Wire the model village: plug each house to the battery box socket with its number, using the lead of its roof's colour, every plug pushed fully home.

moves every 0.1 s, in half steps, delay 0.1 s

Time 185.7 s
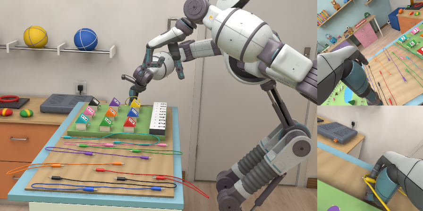C517 R465674816478597500499500600006t524539634i526577636m509554592e546601876 L505581608500600500600500491083t521514652i522375654m508445593e624571555

Rt500504500i500501500
hold
Rt500503500
Rt500503500
Rt500503500
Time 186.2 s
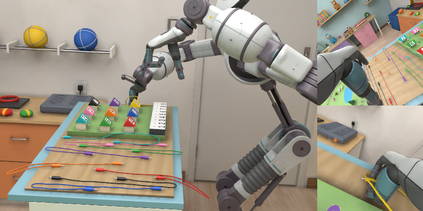C517 R465674816478597500499500600001t524545634i527577635m509554592e545601876 L505581608500600500600500491083t521514652i522375654m508445593e624571555

Rt500503500
Rt500504500
Rt500500499i500498499
Rt500501498i500496498m500500497
Rt500501498m500499496
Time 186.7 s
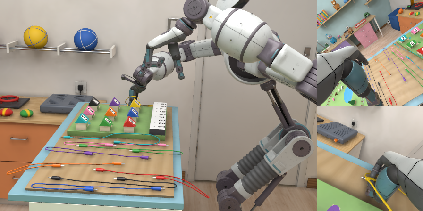C517 R465674816478597500499500600000t524547633i527577635m509554592e546601876 L505581608500600500600500491083t521514652i522375654m508445593e624571555

hold
Rm500500496
Rm500500496
Rm500500496
Rt500503499i500496499m500500496
